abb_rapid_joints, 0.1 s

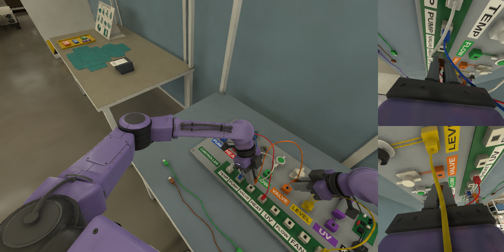R joints 74 61 90 100 -68 -60 -17, 538 -203 89, 20 46 -87, -92 40 0, 15. L joints 75 20 90 81 -55 -77 -38, 485 -51 89, -20 -46 -87, 91 -40 0, 15. Torso joints 737. Base. Camera 121 35 692, 61 30 -73, 45 -89 0
T_ROB_R: MoveAbsJ [74.0,61.3,89.9,100.5,-67.8,-60.0,-17.1], vmax, fine, tool0;
T_ROB_R: g_MoveTo 14.8;
T_ROB_L: MoveAbsJ [75.3,20.5,89.6,80.8,-55.2,-77.3,-38.1], vmax, fine, tool0;
T_ROB_L: g_MoveTo 14.8;
Set_torso [736.7];
Set_base [0.0,0.0,0.0];

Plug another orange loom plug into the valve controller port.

T_ROB_R: MoveAbsJ [72.7,60.4,89.0,99.2,-69.0,-57.7,-18.6], vmax, fine, tool0;
T_ROB_R: g_MoveTo 0.0;
T_ROB_L: MoveAbsJ [74.0,20.1,88.9,79.8,-56.2,-75.9,-39.7], vmax, fine, tool0;
T_ROB_L: g_MoveTo 0.0;
